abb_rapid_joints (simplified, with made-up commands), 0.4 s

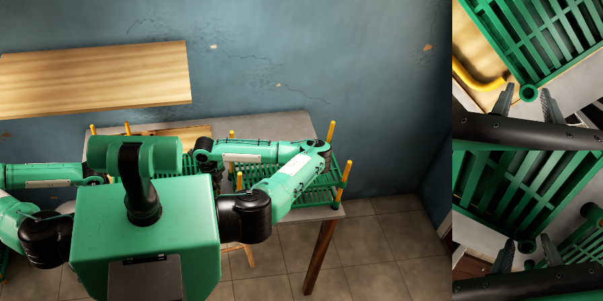R joints 64 44 -88 117 71 -94 28, 439 -193 59, -13 -14 -98, 72 -70 0, 44. L joints 79 51 -109 127 -119 66 -142, 435 185 59, 11 -10 -99, -70 -72 -1, 44. Torso joints 678. Base. Camera -507 -114 1363, 66 -9 -75, -13 -99 0
T_ROB_R: MoveAbsJ [64.5,43.8,-87.9,117.0,71.4,-94.2,27.9], v10, fine, tool0;
T_ROB_R: g_MoveTo 43.7;
T_ROB_L: MoveAbsJ [79.4,50.9,-109.0,126.8,-118.6,66.1,-141.7], v10, fine, tool0;
T_ROB_L: g_MoveTo 43.8;
Set_torso [678.3];
Set_base [0.0,0.0,0.0];

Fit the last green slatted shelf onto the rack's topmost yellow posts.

T_ROB_R: MoveAbsJ [64.4,43.8,-87.9,116.9,71.3,-94.1,27.9], v10, fine, tool0;
T_ROB_R: g_MoveTo 3.7;
T_ROB_L: MoveAbsJ [79.5,50.6,-109.1,126.6,-118.4,66.5,-142.1], v10, fine, tool0;
T_ROB_L: g_MoveTo 3.8;
